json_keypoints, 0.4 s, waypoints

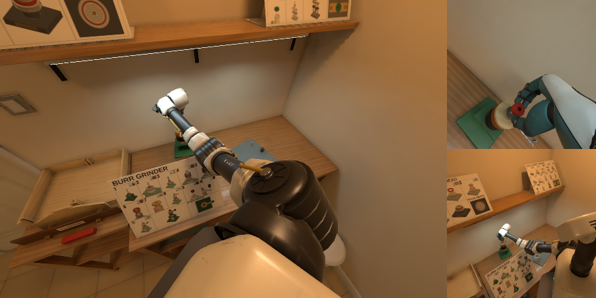R 636 -463 237, 0 0 -100, 92 -39 0, 18, tips 15 30 124, 24 64 126, 6 62 125, -10 43 56, -22 42 51. Base. Head -55 49. Camera 38 -69 772, 38 -54 -75, -82 -58 0
{"arm": {"points": [636.5, -463.5, 357.0, 618.7, -456.1, 237.0, 654.0, -470.8, 237.0], "thumb": [15.3, 29.7, 124.2], "index": [23.5, 64.0, 125.8], "middle": [6.5, 61.8, 125.2], "ring": [-9.9, 42.6, 55.7], "little": [-21.8, 41.7, 50.7]}, "base": [0.0, 0.0, 0.000], "head": [-0.955, 0.847]}

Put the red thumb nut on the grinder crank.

{"arm": {"points": [635.6, -463.5, 348.5, 624.4, -458.9, 228.5, 646.4, -468.1, 228.5], "thumb": [16.3, 41.7, 121.1], "index": [22.5, 57.8, 123.8], "middle": [6.2, 57.4, 123.6], "ring": [-10.2, 42.3, 55.9], "little": [-21.3, 41.4, 50.9]}, "base": [0.7, -0.1, 0.001], "head": [-0.947, 0.846]}
